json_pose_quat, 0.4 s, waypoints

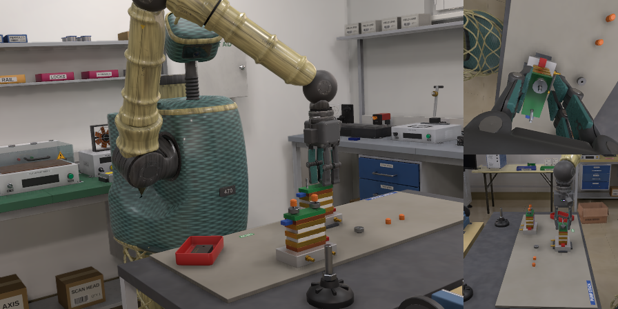R 548 53 133, 0 1 -100, 99 -11 0, 37. Camera 1483 -972 410, -78 61 -15, 62 78 -6
{"arm": {"position": [0.548, 0.053, 0.133], "rotation": [0.002, -0.744, -0.669, -0.003], "gripper": 0.037}}

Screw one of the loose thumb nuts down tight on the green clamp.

{"arm": {"position": [0.547, 0.053, 0.132], "rotation": [0.003, -0.530, -0.848, -0.002]}}
